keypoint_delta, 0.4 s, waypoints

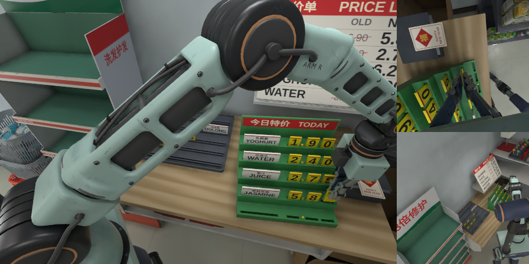R 353 547 321, 1 100 1, -14 1 -99, 5. Base. Camera 658, -4 68 73, 100 5 0

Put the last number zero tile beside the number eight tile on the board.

R500509502499500495500500505
